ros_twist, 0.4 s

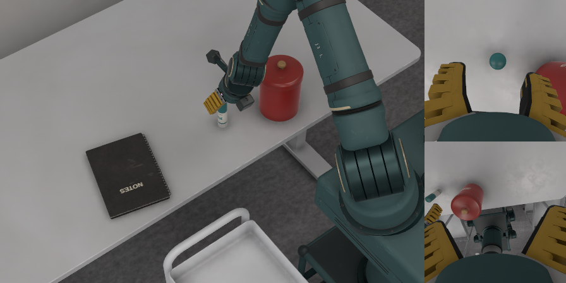R 603 -117 1082, 0 0 -100, 0 -100 0, 87. L 529 161 845, 42 -1 -91, -4 -100 0, 63. Camera -385 807 2147, 51 -33 -80, -58 -81 -3

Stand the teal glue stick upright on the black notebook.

right_twist: {linear: {x: 0.000, y: 0.001, z: 0.000}, angular: {x: 0.00, y: 0.00, z: 0.00}}
right_gripper: {position: 0.087}
left_twist: {linear: {x: 0.046, y: -0.005, z: -0.099}, angular: {x: 0.00, y: 0.01, z: -0.02}}
left_gripper: {position: 0.047}
